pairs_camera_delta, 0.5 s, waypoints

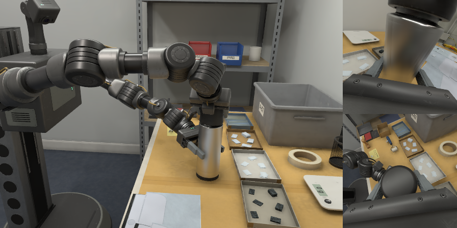R 130 -6 873, 20 43 88, 96 11 -27, 73. L 130 122 898, 55 49 -68, -82 19 -54, 74. Camera 1275, 2 -94 -35

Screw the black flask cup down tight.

R: position x=+4 y=+1 z=-1 rotation rx=+0.3 ry=+12.9 rz=+5.1 grip=-15 | L: position x=+1 y=+0 z=+0 rotation rx=-0.1 ry=-0.1 rz=-0.1 grip=-17
